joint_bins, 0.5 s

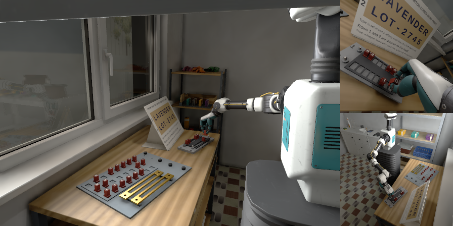R joints 0 77 70 82 -44 -3, 410 -712 86, 0 1 -100, 95 -30 0, 5, tips 16 32 125, 16 59 126, 6 44 69, -10 41 61, -21 40 56. Torso joints 287. Base. Camera 217 627 544, 30 -92 -25, -95 -32 2

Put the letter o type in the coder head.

131 125 127 125 127 127 0 128 128 128 128 128 128 128 128 128 128 128 128 128 128 128 128 128 128 128
